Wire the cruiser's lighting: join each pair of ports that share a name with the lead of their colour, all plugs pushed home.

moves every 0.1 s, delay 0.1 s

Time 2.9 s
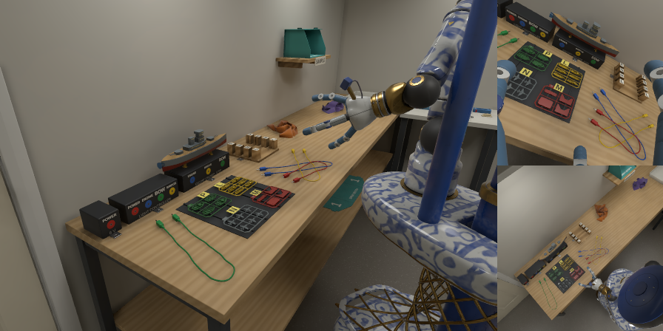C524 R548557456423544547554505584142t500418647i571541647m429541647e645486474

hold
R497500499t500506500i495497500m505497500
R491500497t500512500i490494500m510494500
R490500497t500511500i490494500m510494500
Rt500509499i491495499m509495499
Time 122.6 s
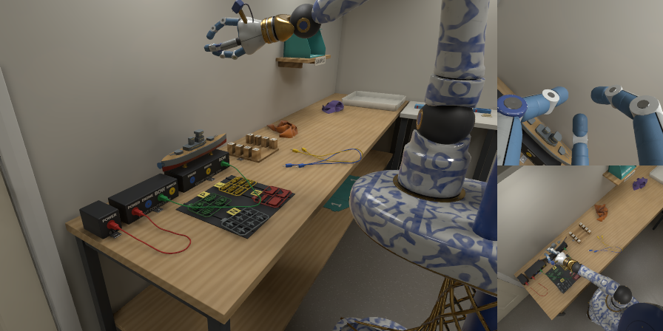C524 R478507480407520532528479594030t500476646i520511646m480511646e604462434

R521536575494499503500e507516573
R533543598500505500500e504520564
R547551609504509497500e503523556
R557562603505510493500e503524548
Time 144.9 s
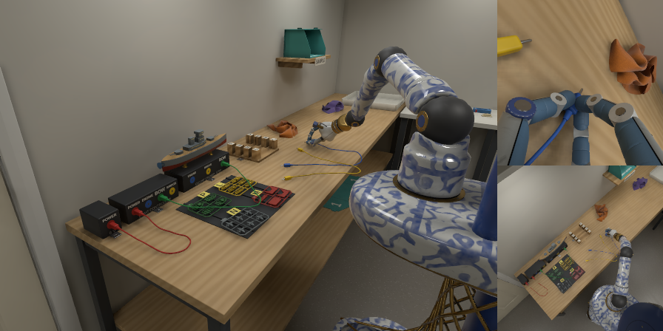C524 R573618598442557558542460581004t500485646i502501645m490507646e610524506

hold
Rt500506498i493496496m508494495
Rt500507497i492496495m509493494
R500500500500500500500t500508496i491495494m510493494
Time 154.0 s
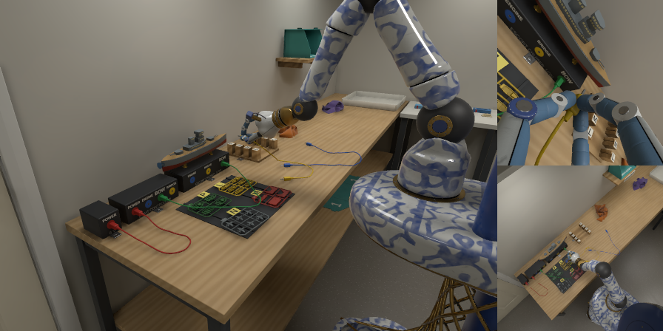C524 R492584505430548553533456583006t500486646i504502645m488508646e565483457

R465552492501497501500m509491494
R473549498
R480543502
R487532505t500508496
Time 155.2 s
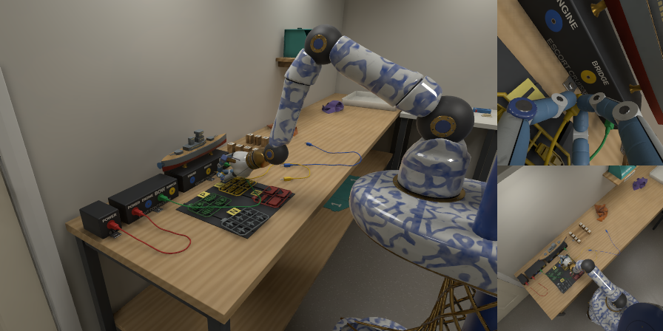C524 R475612503428547551531455584005t500487645i504502645m488508646e547507464

R488498504
R492499504
R495500504
R497501503
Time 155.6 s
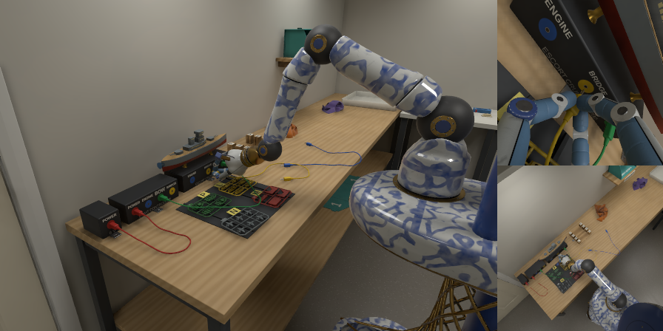C524 R470612505429549550530457585005t500487646i503502645m488508646e547508464

R497502504
R498502504
R498501504
R497500503
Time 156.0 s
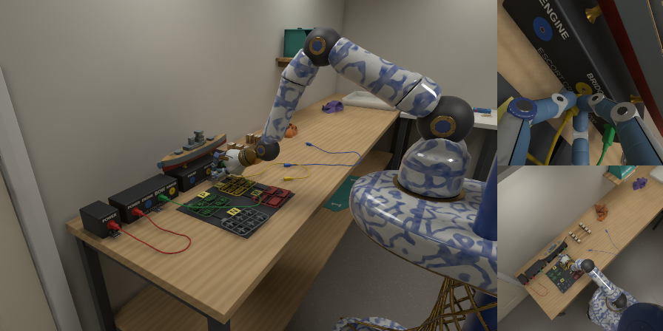C524 R469613507429550550530457585005t500487646i503502645m488508646e547509464

R496500503
R495500503
R495500504t499511494i497498498m511489492
R494500504t499512493i496497497m513488491
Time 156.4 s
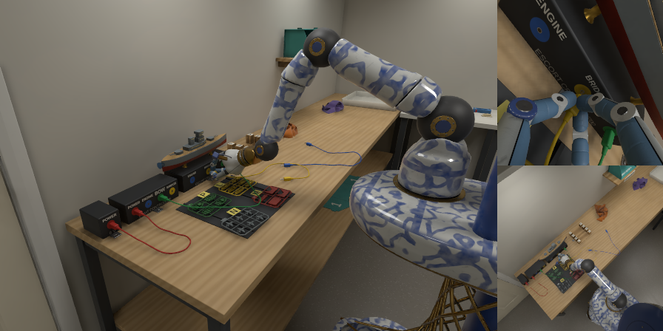C524 R468612507429549550530457585005t500487646i503502645m488507646e547510464

R495500504t499513493i494496496m514487490
R495500504t499513493
Rt499512493i495497497
R496501503t499512493m514488490
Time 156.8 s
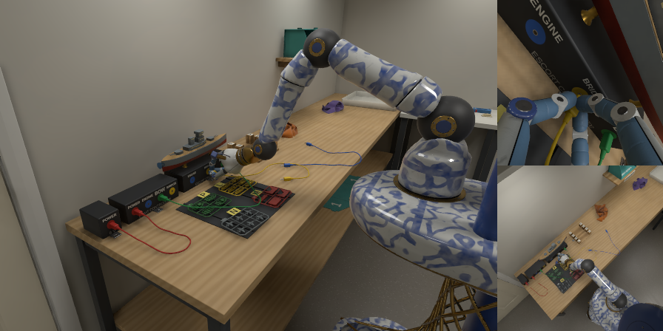C524 R467612508429550550530457585004t500487645i503501644m488507645e547510464

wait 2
Rt499510495i497498498m511491493
R497501502t500503499i499499500m504497498
R498501502t500499500i501500500m499500500
Rt500499500i501501500m499500500
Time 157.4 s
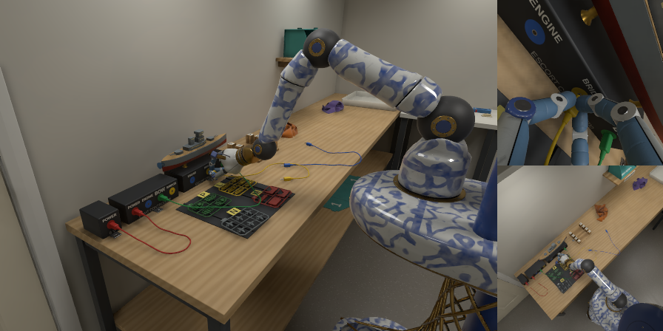C524 R467612508429550550530457585005t500486645i503501644m487507645e546510465

R499501501t500498500i502501500m499501500
Rt500498500i503502501m498501500
R504501497
R507502495500499500500i502501500
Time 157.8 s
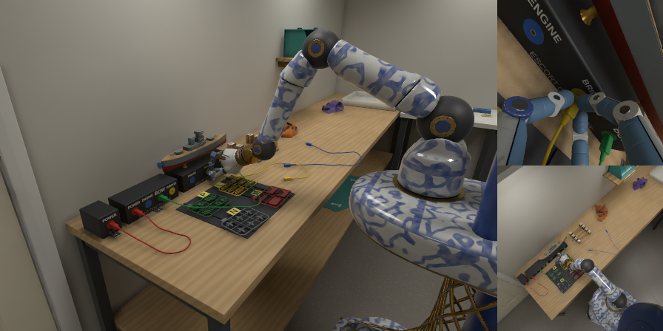C524 R467613508429550550530457585010t500483645i505502644m485508646e546510465

R510502494501498501500i502502500
R511503494t500500501i501501502m501500501
R508503496t500502501i499500502m502499501
R504502498500499500500i501501502m503499501
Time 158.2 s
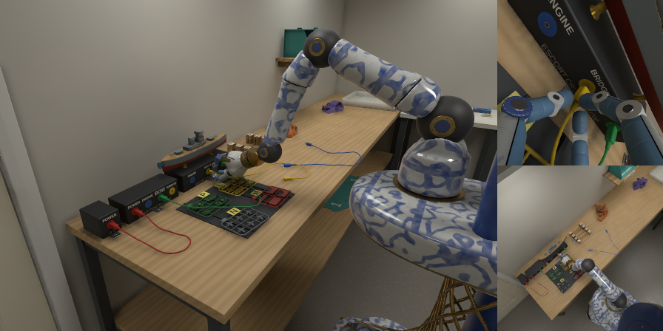C524 R471614506428548549529456585013t500483646i508504646m485509646e547510466

R502501499t500504500i502501500m504498500
Rt500504500m504497500
R500500500t500504500m504497500
R499500501t500504501m504497500
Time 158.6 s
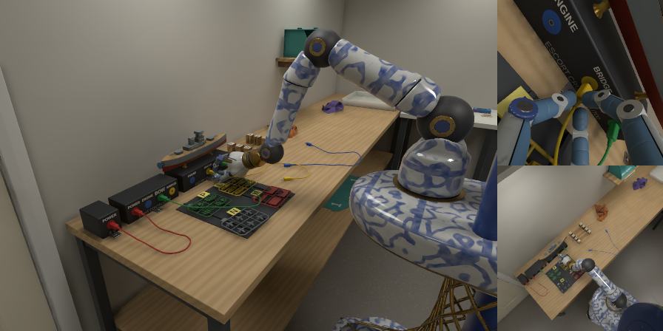C524 R471614506427549549528456586007t500488646i510505647m490506647e547510466

R498499502t500499500m505498500
R497498503t500501499i499499499m502499499
R495498504t500506496i493496496m507496495
R494498504t500512494i487493492m513493491
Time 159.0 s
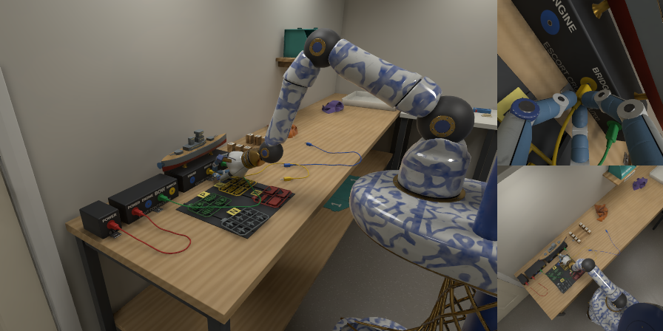C524 R471614506427549548528457586006t500488646i509505646m491505647e548510466

R493498505t500508497i493496496m508496495
R492498506t500505498i494497497m507497496
R491498507
R490498508i495497498
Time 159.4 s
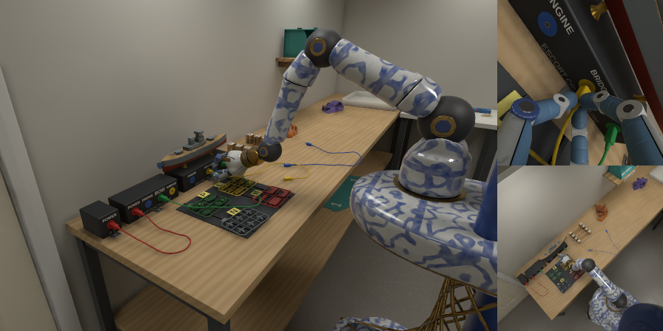C524 R470613507427549548528457586005t500488646i507504645m490504646e548510466

R492499507
R492498507
hold
hold
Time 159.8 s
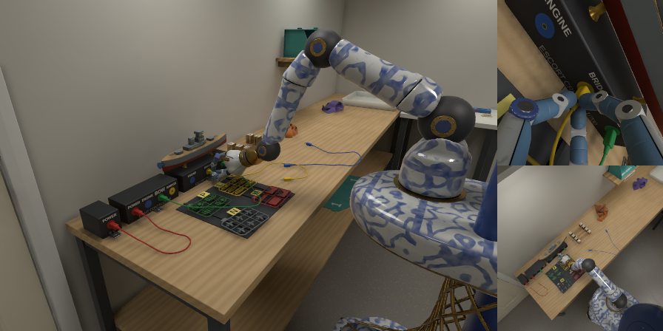C524 R469613507428550548527457586005t500487646i507503645m490503646e548510466

hold
hold
hold
hold
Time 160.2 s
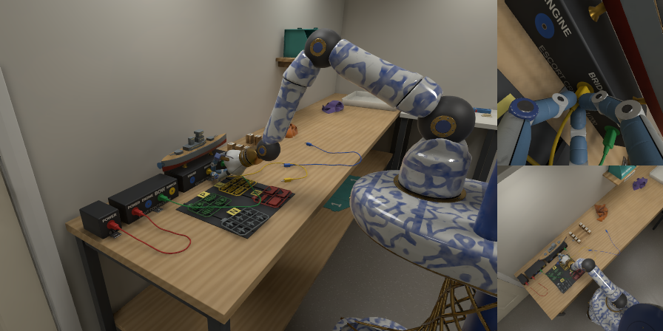C524 R469613507428550548527457586005t500487646i507503645m490503646e548510466

hold
hold
hold
hold
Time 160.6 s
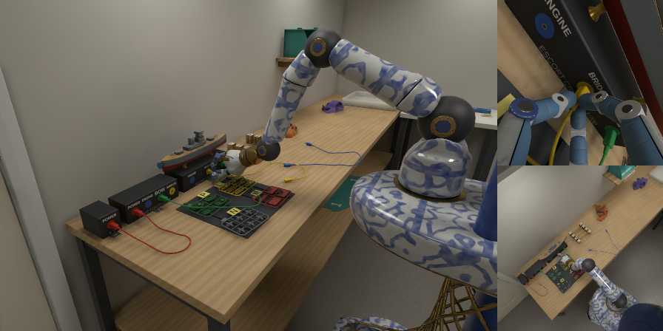C524 R469613507428550548527457586005t500487646i507503645m490503646e548510466

hold
hold
R496499505
R499499502
R501498501
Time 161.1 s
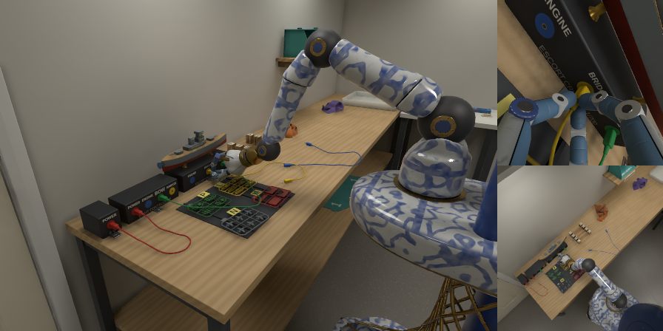C524 R469613507427549548527457586005t500487646i507503645m490503646e548510466

R501498501t500505498i496499498m506498498
R501499501t500502499i499500499m502499499
R501499501t500500499i501500500m498499500
Rt500499500i502501501m497500500
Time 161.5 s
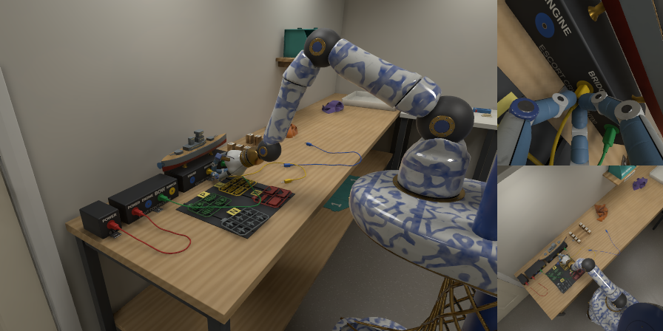C524 R470613507427549548528457586005t500486647i507503645m491504646e548509466

Rt500498499i503501500m497501500
Rt500498499i503502500m497502500
Rt500495499i507504500m494504500
Rt500491500i510506501m492506500
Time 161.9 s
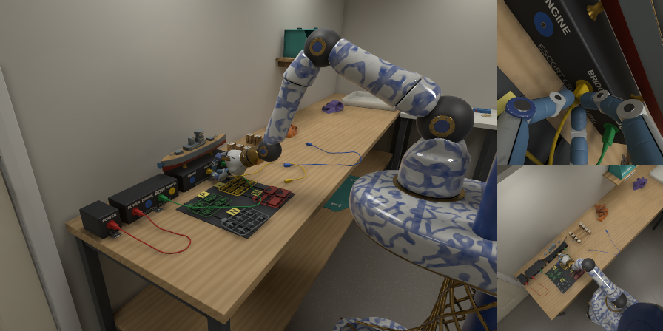C524 R470613507427549549528456586011t500483646i509505645m488505646e548509466

Rt500494501m493505501
Ri506504501m496504501
Rm498502501
R501500499i502502501
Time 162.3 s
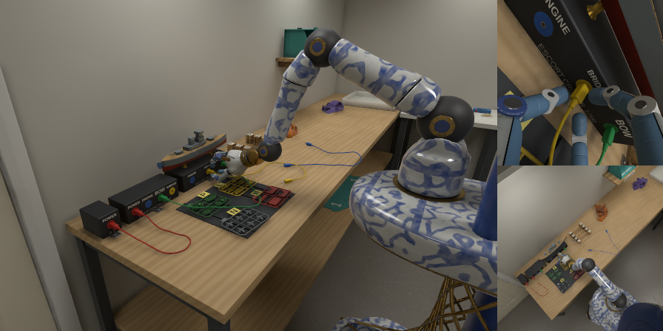C524 R470613507427549549528456586028t500476647i519510646m481510646e548509466

R503498498
R509489497
R518479496500498500500
R535472497499490500500
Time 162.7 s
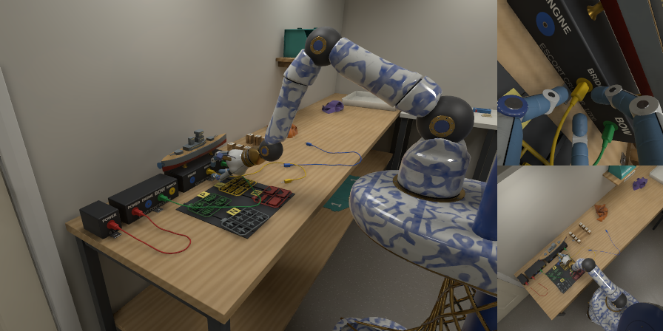C524 R473610506427549548528456586030t500476647i520511647m480511647e551505466

R549470499499482499500
R560474503499477499500e560467528
R564479505499474498500e564475529
R565486507498472498500e565484529
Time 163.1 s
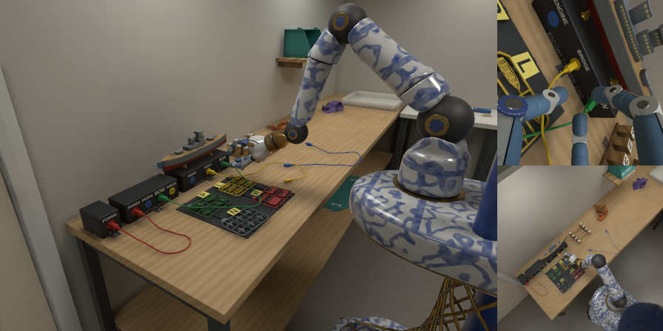C524 R493600505418550529505456590030t500477647i520512647m480511647e573491476

R567490510499470498500e560492526
R567497511499469498500e547500522
R566502511500469497500
R564509510500469497500
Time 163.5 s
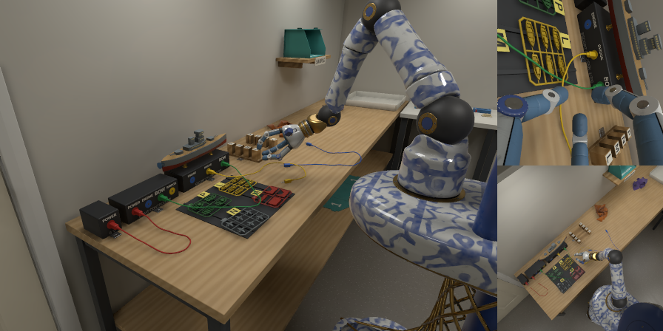C524 R523596508416553490463457582030t500477647i520512647m480511647e593490484

R560515509500469497500
R549522507500472497500
R536527504500478498500
R519527500500487499500
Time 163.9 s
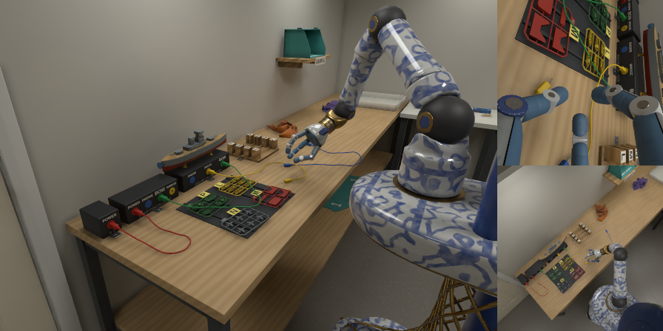C524 R544605510428557460433458562030t500477647i520512647m480511647e596500493

R507522498500494499500
R500513498
hold
hold
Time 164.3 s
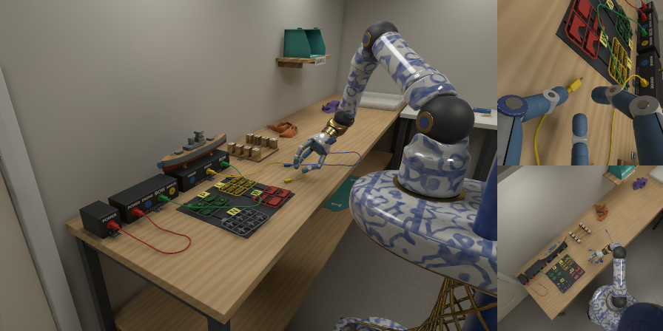C524 R546611509430557456430459558030t500477647i520512647m480511647e595505496

hold
R492501494500504500500
R483504489500508500500
R479509485500509499500
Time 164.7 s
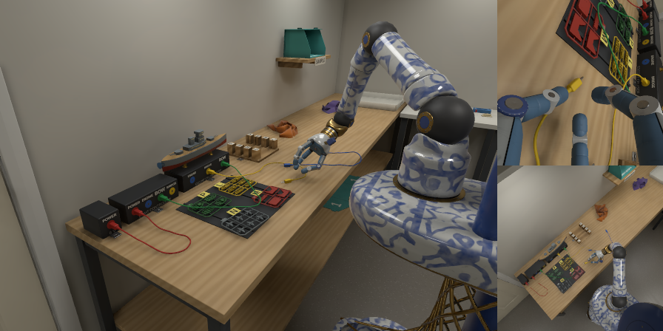C524 R544611508429557459432459561030t500477647i520512647m480511647e595504496

R481514487500507499500
R487515491
R493513495501502500500
R497508498
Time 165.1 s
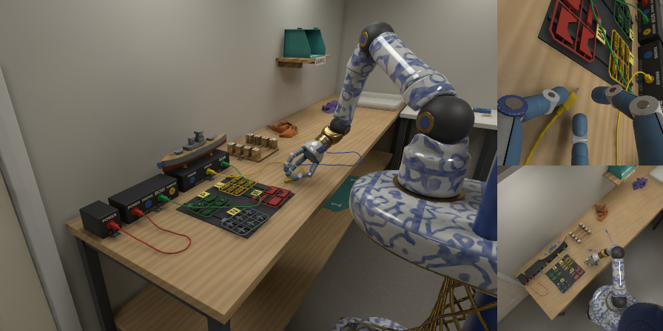C524 R536617504426558465437459566030t500477647i520512647m480511647e592507496

R500503500500500500500
hold
hold
hold
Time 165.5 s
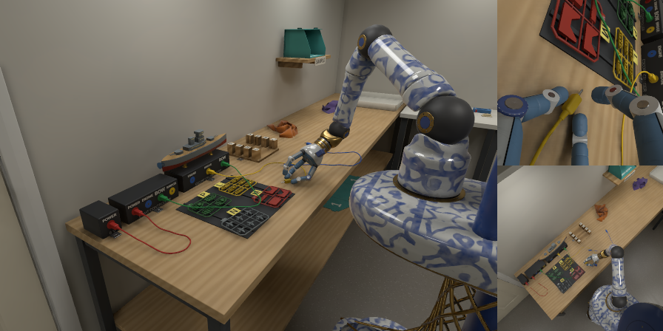C524 R536618504426558465437459566030t500477647i520512647m480511647e592507497

R500501500
R500502500
R500503500
R500503499
R500500500
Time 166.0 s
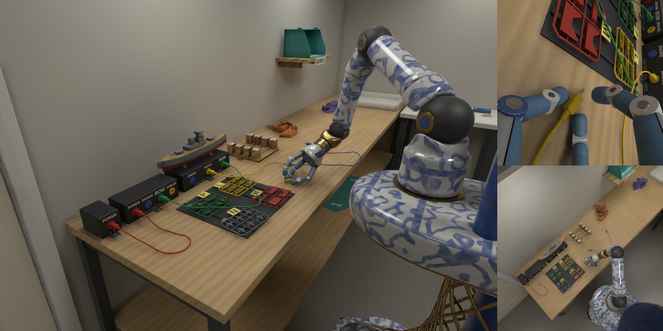C524 R536619503426557465437459566029t500477647i520512647m481512647e592508497

hold
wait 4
Rt500501500i499499500m501500500
R500501499t500505500i495497500m504497500
R500503499
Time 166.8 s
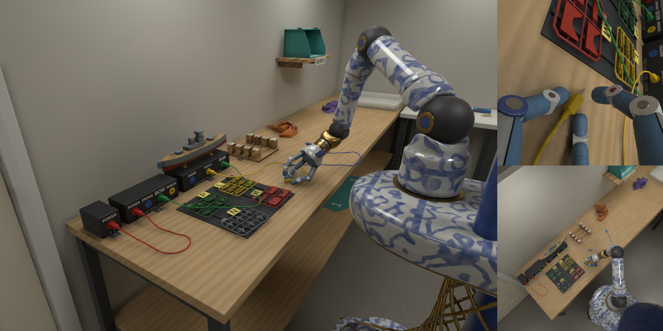C524 R536619504426558465437459566029t500477647i520511647m481511647e592508497

R500503499t500505500i495497500m504497500
R500502500t500505500i495497500m504497500
R499502500t500504500i495497500m504497500
R499502500t500504500i495497499m504497500
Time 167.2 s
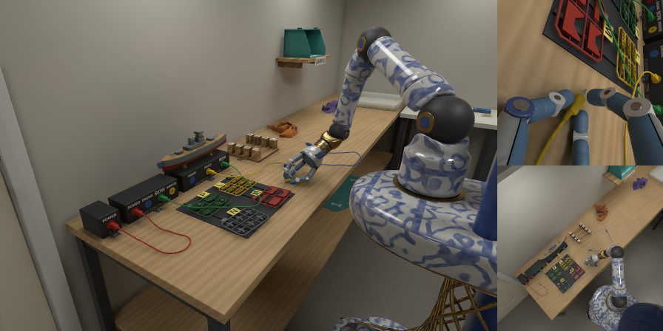C524 R536620503426557465437459566015t500485646i514508647m487509647e592509497

Rt500499500i495497499m499499500
Ri495497500
hold
Ri496498500
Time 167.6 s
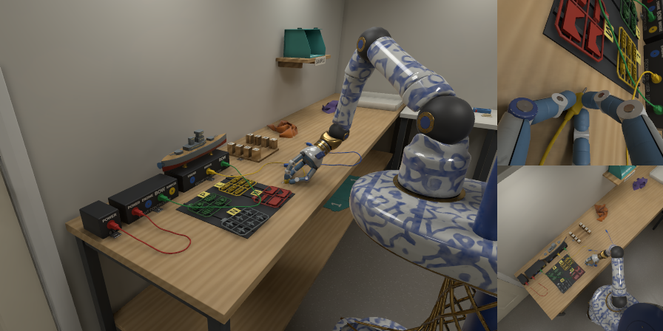C524 R536620503426557465437459566010t500486646i508505647m488509647e592509498

Rt500500501i498499499m501497499
Rt500503499i495497496m506495497
Rt500507497i491495494m510492495
Rt500507496i491495494m511492494
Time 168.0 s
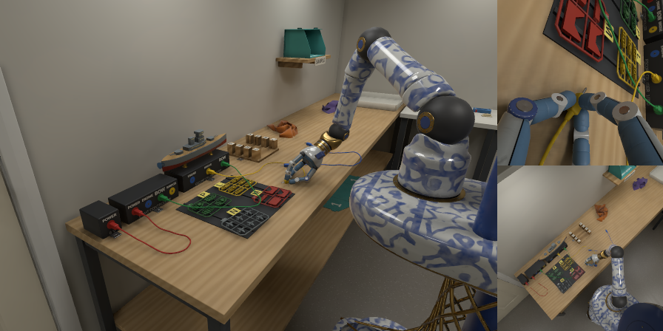C524 R536620503426557465437459566006t500486646i505503646m488509646e592509498

R500499500
R499488501i492496495
R497473502501499500500t500507497
R494457501t500505498i498499499m506494496
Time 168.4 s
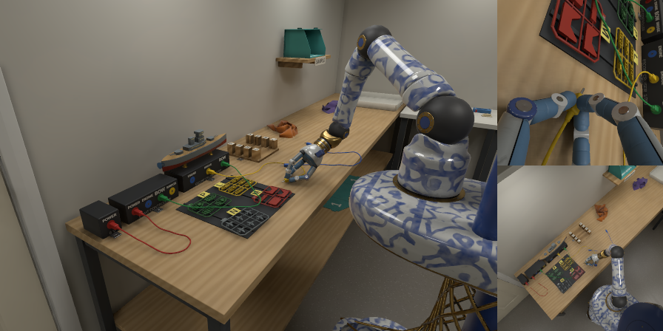C524 R536615504426558465437459566005t500487645i504502644m489508646e592505495

R492446501500500500500i499499499
R489439499499502500500i498499499
R486437497499503501500t500507497i497498498m507493495
R483437495500505501500i496498498m508492495
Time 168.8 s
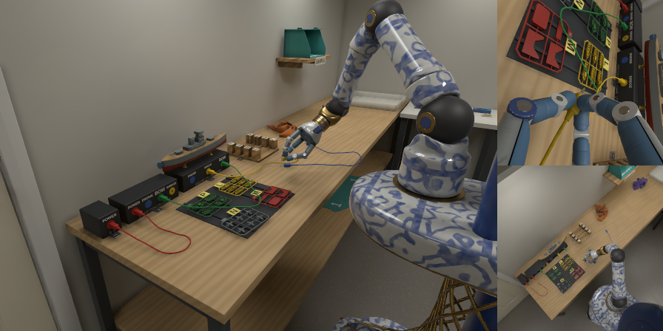C524 R531591503425558467439459567005t500486646i504502645m489508646e592487482

R480439493500507501500t500508496i495497497m509492494
R476440490499509501500
R473442488499510502500i496498498
R469446485499511502500m508491494
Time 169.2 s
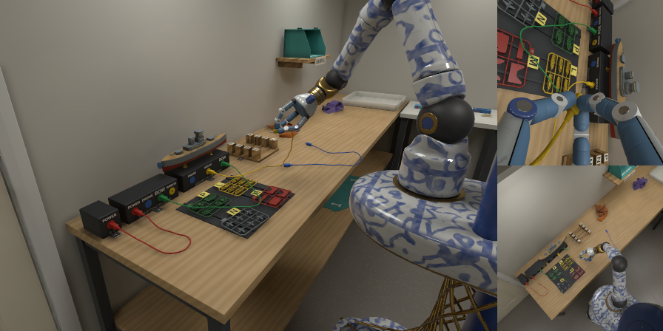C524 R520563499420556478450458576005t500486646i504502645m489508646e594473463

R465449482500513502500
R460455478500515502500
R456460474500517502500
R451470472500520502500
